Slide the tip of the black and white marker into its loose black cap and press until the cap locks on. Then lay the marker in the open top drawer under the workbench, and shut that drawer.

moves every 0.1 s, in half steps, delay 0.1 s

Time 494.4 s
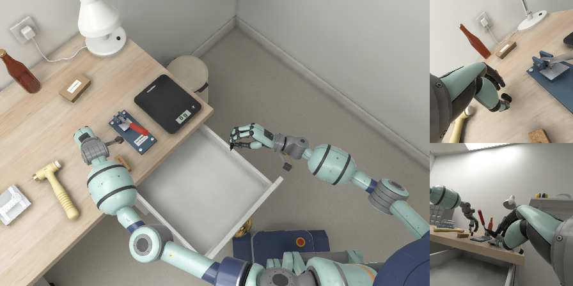C569 R521774359412547497457421543009t516534625i524558626m506558625r490543556e642765305 L397783359492599509567512426036t515478625i524428625m507428625r490460566e462733266

L503518492t500494500
L503510492i500504500m500505500
Lt500497500i500504500m500505500
Lt500496500i500504500m500505500
Lt500496500i500504500m500505500
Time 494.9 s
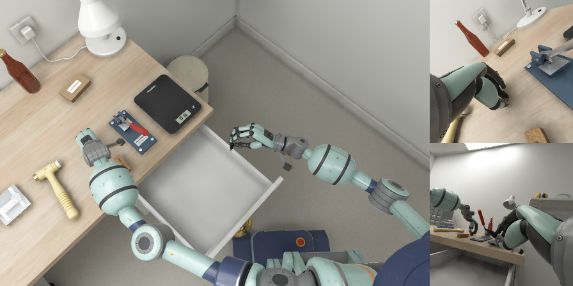C569 R521774359412547497457421543009t516534625i524558626m506558625r490543556e642765305 L397787359492599509567512426022t515472624i524433625m506435625r490460566e463735267

Lt500496500i500504500m500505500
Lt500496500i500504500m500505500
Lt500496500i500504500m500505500
Lt500498500i500505500m500502500
Lt500501500i500505500m500499500
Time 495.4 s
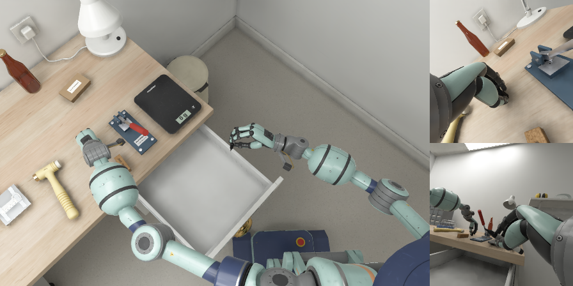C569 R521774359412547497457421543009t516534625i524558626m506558625r490543556e642765305 L397786359492599509567512426012t515467625i524439625m507441626r490460566e463735267

Li500505500m500499499
Li500505500
Li500505500
Lt500498499i500501499
Rt502520493i497486494 Lt501489497i499503498m499504499r500500499
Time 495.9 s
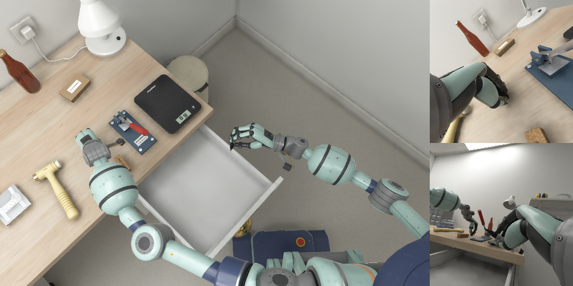C569 R521774359412547497457421543009t516534625i524558626m506558625r490543556e642765305 L397786359492599509567512426011t515469625i524445626m507440625r490460566e463735267

Lt501484496i498505498m499506498r500500497
Lt501486496
Lt501486495i498508497m500507497r500500497
Lt501484494i498509496m500509496r500500497
Lt502483494i498509496
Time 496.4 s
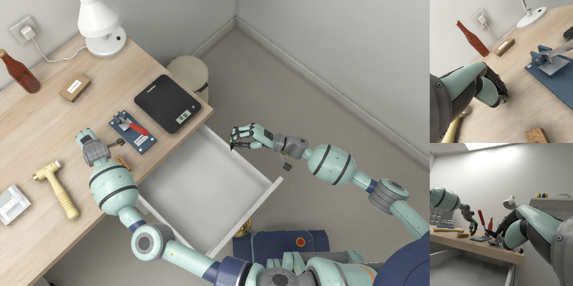C569 R521774359412547497457421543008t515534625i523557625m506558625r490543556e642765305 L397786359492599509567512426006t515465624i523446625m506441625r490460562e463735267

Lr500500497
Lt502482494m499510496r500499497
hold
hold
L506474492502500501500m500510495r500499498
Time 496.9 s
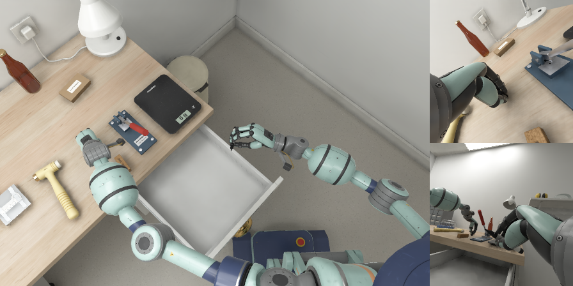C569 R521774359412547497457421543008t515534625i523557625m506558625r490543556e642765305 L397786359492599509567512426005t515464624i523447625m505441625r490459558e463735267

L509454489505502504500
L517454478509502507500
L532468469513504513500r500499499e476480440
L540476465514506514500t502481493m500511495e477472436
L540476465516506515500t503478491i498510496m500512494
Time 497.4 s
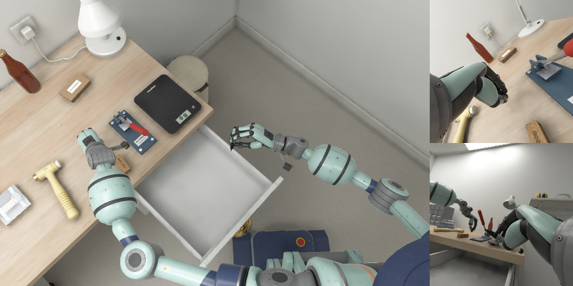C569 R521774359412547497457421543008t515534625i523557625m506558625r490543556e642765305 L401778356485598516563522426005t515465624i523447625m506441625r490458556e458730255

L545480466516506515500t503475489i498511495m500513493
L550482466516508518500t503474489m499514493
L557484466518510519500i498511495
L559486465518510519500
L563488469517510521500
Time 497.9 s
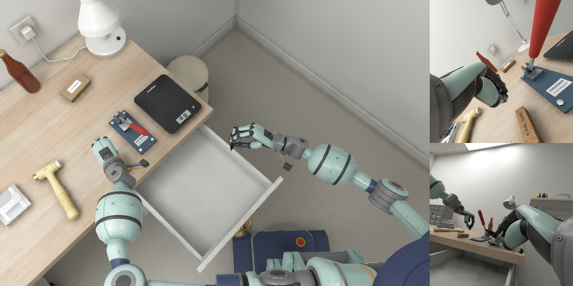C569 R521774359412547497457421543008t515534625i523557625m506558625r490543556e642765305 L414773350471590531552542426004t515464624i524448624m505441625r490457556e454713238

L568490475519512525500
L575492480520514526500
L583494479520516529500
L600498480523522536500
L622502482522528543500
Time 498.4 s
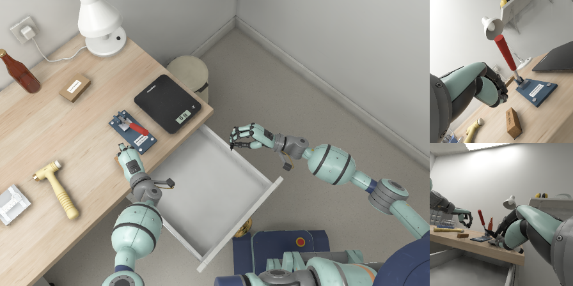C569 R521774359412547497457421543008t515534625i523557625m506558625r490543556e642765305 L432770345455574550530565430004t514464624i524448624m505441625r490457556e454703233

L631508486522530546500
L628512489520532546500
L626514493516536544500
L626514493514538544500m500515492
Rt504520493 L623510490514540544500
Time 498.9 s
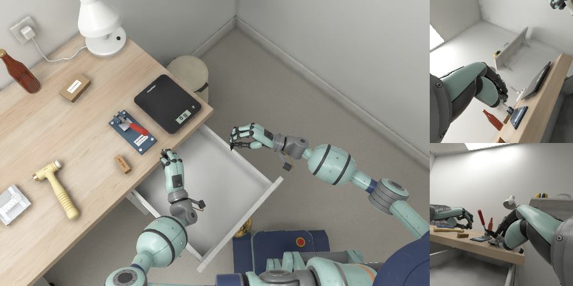C569 R521774359412547497457421543008t514534625i523557625m506558625r490543556e642765305 L466771343450544575481579441004t514464624i524448624m505441625r490457556e454714236

L622508487512544543500
L619506482510548541500
L614500475509550537500
L607492468508552535500
L600486464508552532500
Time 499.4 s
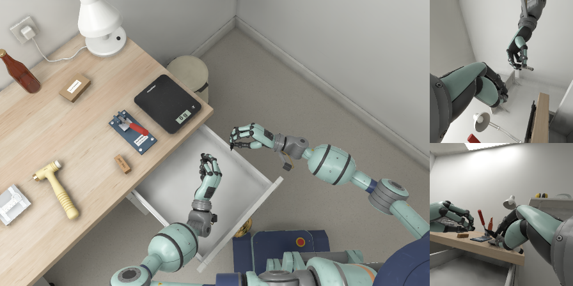C569 R521774359412547497457421543008t515534625i523557625m506558625r490543556e642765305 L498771340474521594435568467004t514464624i524448624m507441625r490457556e454722237

L587482464506550528500
L571482475505544522500
L540490501502528514500
L514500524t505475489
L501502521t504479492i498508497m499514493r500499500
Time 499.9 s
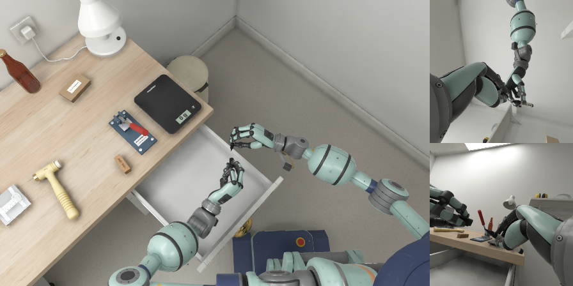C569 R521774359412547497457421543008t515534625i523557625m506558625r490543556e642765305 L517767335505514599417555496004t514464624i524448624m507441625r490457556e454719236

Lt504483494i498506498m499512494
hold
hold
hold
hold
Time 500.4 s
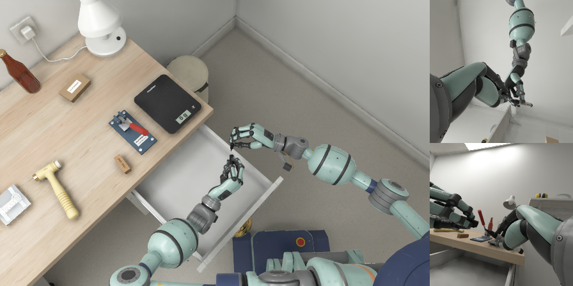C569 R521774359412547497457421543008t515534625i523557625m506558625r490543556e642765305 L518768338505515599416555496005t516465624i524447625m506442625r490456556e454721237

R499494492497496500500
R500492484496494502500
R501490483496492502500
R501490480496492502500 Lt501482493
R499488482e493486509
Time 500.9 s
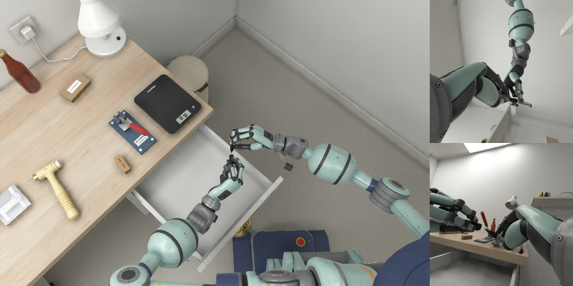C569 R521773357412546492455422543008t515534625i523557625m506558625r490543556e642765306 L518768338505515599416555496005t516465624i524447625m506442624r490456556e454721237

R499490479e497488508
R499488479e498492506
R501492480e495494503
R501496483
R503498487
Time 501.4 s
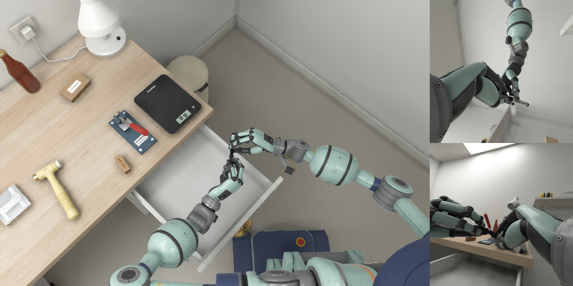C569 R521771352412546491455422543008t515534625i523557625m506558625r490543556e645763307 L518768338505515599416555496005t516464624i524447625m506442624r490456556e454721237

R503502490
R503504492 Lt500483494
R505504494502498501500
R505504494504496501500
R502500494510494500500
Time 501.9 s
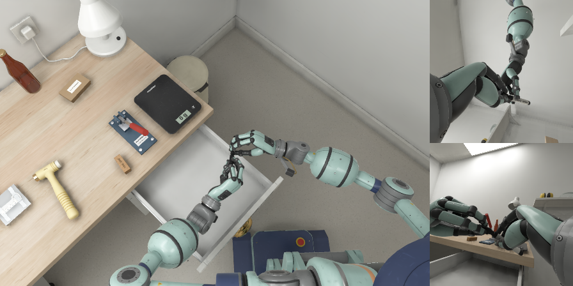C569 R521772351411545490455421542008t516534625i523558626m506557625r490543556e646764306 L518768338505515599416555496005t516465624i524447625m506442624r490456556e454721237

R501496496514492501500 Lt501481493
R498490496520490503500t501519493i498486494m500494497 Lt501478491i498508496m499513493
R495486496525488504500e472476513 Lt501475490i497510496m499514493
R492484497526488503500e469466519 Lt502474489m499515492
R494484498524488501500e468466518
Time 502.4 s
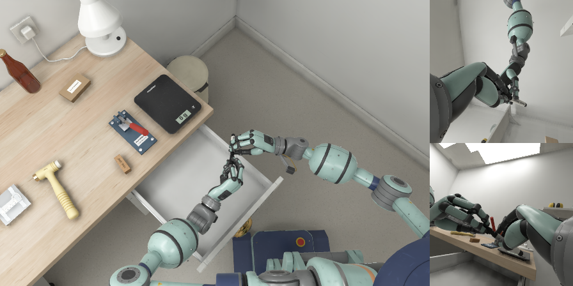C569 R520770351411545490454415525008t516534625i523558625m506557625r490543556e644763308 L518768338505515599416555496004t515464624i523448625m506442624r490456556e454721237

R498488496514492501500e474476510 Lt501482493i499506497m500512494
Lt501483494m500511494
hold
R501498496
hold
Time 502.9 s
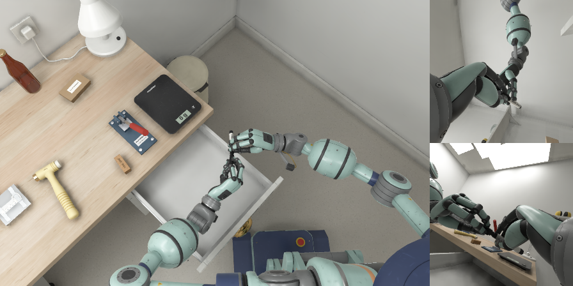C569 R520769351411545490454413515009t515534625i523557625m506557625r490543556e642759310 L518768338505515599416555496005t515465624i524448624m506442624r490456556e454721237

hold
hold
R500496490503500500500t503524491i498486494m499491496
R502494484t503525491
R502494481500500500500e496492505
R502496481i496486494e496492505
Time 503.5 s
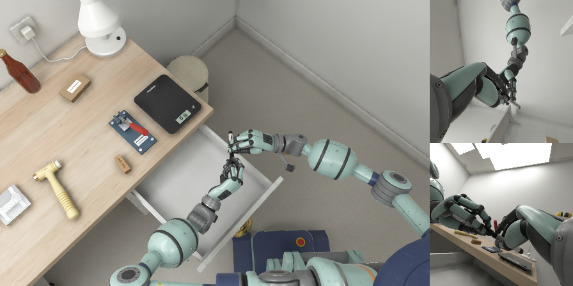C569 R520769350411545491454413515008t515534625i525557625m505557625r490543556e642759310 L518768338505515599416555496005t515465624i524448624m506442624r490456556e454721237

R501494480e495494503 Lt502479492m499513494
R500496477 Lt503477490i498508497m499514493
Lt503474489i498509497m499515493
hold
Lt502476490i497510496m499515492
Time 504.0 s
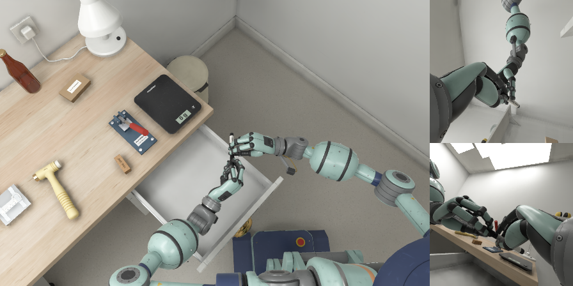C569 R520768348411546492454413516008t513534625i523557625m505557625r490543556e645759310 L518768337505515599416555496004t515464624i524448624m506442624r490456556e454721237

hold
hold
R501496493t505522492m501492496
R500498500t505521493i498487495
R499500504t505520493m500493497e477482507
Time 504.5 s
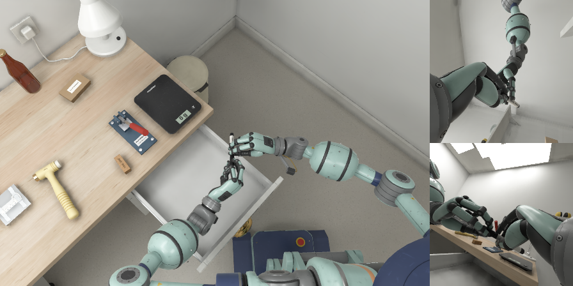C569 R520768348411546491454413516008t514534625i523557625m505557625r490543556e644759311 L518768337505515599416555496004t515464624i524448625m505442624r490456556e454721237

R499500507t504519494
R501498506t503518494i497488495
Rm500494497 Lt502478491i498508496m500514493
Lt502483494i498506498m500511495
Rt502517494
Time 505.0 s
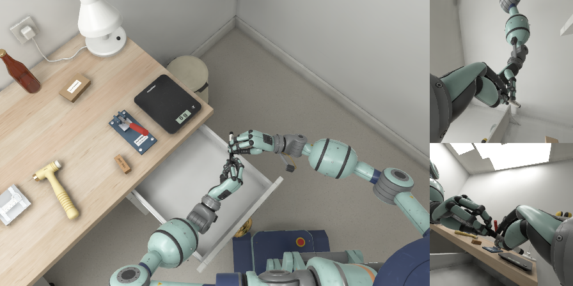C569 R520769350411545490454413515009t516534625i523557625m506557625r490543556e643756311 L518768338505515599416555496004t515464624i524448625m506442624r490456556e454721237

Rm500495498
Li498506497
Ri499489496
Lt502481493i498507497m500512494
Lt501485495i499506498m500510496
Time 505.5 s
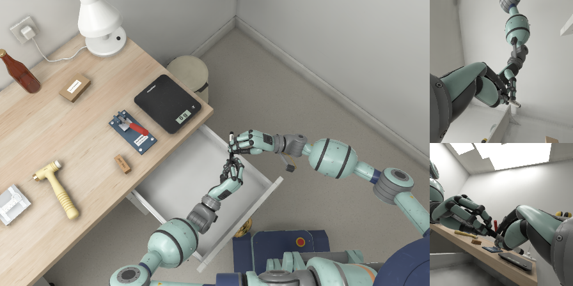C569 R520769350411545490454413515009t516534625i523557625m506557625r490543556e643756312 L518768338505515599416555496005t515464624i523447625m506441624r490456556e454721237

Lt500495499i500502500m500504499
Lt500501500i500499500m499500500
Lm499500500
Lm500499499
Lt500501500i500499500m500499499
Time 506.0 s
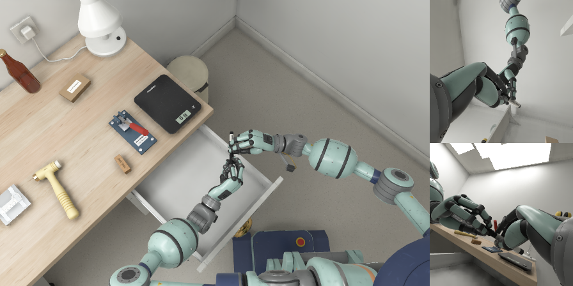C569 R520769350411545491454413515009t516534625i525558625m507557625r490543556e643756312 L518768338505515599416555496008t514466624i523446625m506440625r490456556e454721237

Lt500503500i500497500m500497499
Lt500506500i501489500m500493500r500501503
Lt501509500i500483500m501488500r500503506
Li500483499m501491501r500503506
Li499493500m500496501r500502506
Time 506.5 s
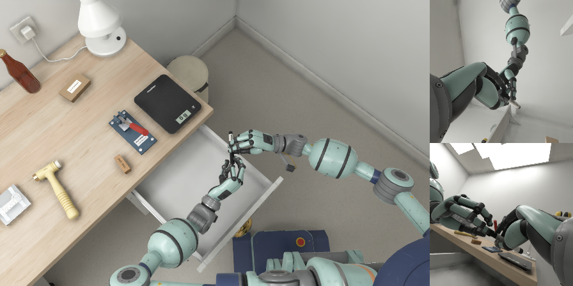C569 R520769350411545491454413515009t515534625i525557625m507558625r490543556e643756312 L518768338505515599416555496023t515472624i524436625m506432624r490458558e454721237

Lt500502500i500500501m500501500r500500505
Li500503501m500503500
Lr500500502
L501498493
L500496474501500498500
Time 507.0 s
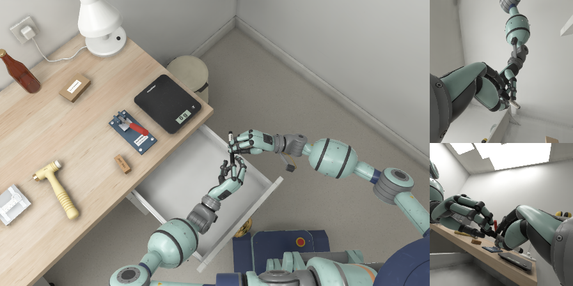C569 R520769350411545491454413515009t515534625i525557625m507558625r490543556e643756312 L518768338505515599416555496031t515476624i524430626m506430625r490459566e454721237

R502498497 L503494448502500497500
R503504505500498500500 L519492421505496484500
R507514511498498499500 L537492399508490471500
R513530493496492492500 L540502386510488462500
R519544469496488482500 L535514382511488460500
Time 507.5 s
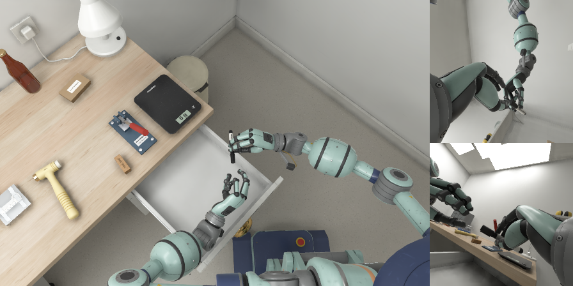C569 R520770352412546489453413515009t515534625i525557625m507558625r490543556e642756312 L521766323503512599423564495031t515476624i524430626m506430625r490460566e454718235

R516554457500488467500 L527526376508490461500
R510556452505490458500 L520536375507494465500
R500554454510492455500 L508548381505496471500
R495556458513492452500 L500558388503498474500
R488558460514494450500e449432519 L493570393499500479500
